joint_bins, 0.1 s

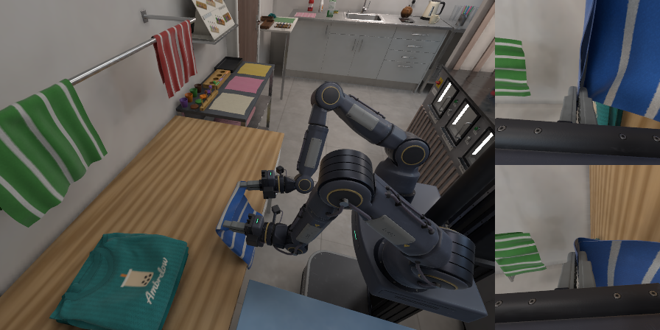R joints -3 66 20 109 4 -73 -127, 603 15 996, 96 24 -12, -13 0 -99, 3. L joints -11 54 -18 118 1 -74 84, 602 190 995, 99 0 -13, -13 0 -99, 3. Torso joints 579. Base. Camera 429 553 1650, 20 -69 -69, -96 -28 0

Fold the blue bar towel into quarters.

128 131 126 122 128 134 129 0 129 132 128 122 128 134 128 0 128 128 128 128
